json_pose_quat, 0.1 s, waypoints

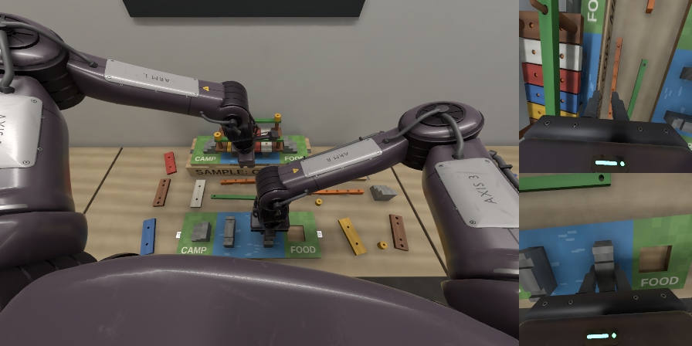R 293 3 52, 1 0 -100, 14 -99 0, 30. L 504 95 155, 24 -6 -97, -96 -18 -23, 21. Base. Head 8 56. Camera 126 11 656, 55 7 -83, 13 -99 0
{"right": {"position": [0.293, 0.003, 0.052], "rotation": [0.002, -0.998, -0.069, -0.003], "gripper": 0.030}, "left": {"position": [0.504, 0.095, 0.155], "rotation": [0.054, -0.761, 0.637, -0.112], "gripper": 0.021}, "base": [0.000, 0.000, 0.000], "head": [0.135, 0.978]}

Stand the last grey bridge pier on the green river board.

{"right": {"position": [0.293, 0.003, 0.050], "rotation": [-0.001, -0.997, -0.073, 0.000], "gripper": 0.000}, "left": {"position": [0.504, 0.094, 0.155], "rotation": [0.052, -0.760, 0.638, -0.109]}, "head": [0.126, 0.982]}
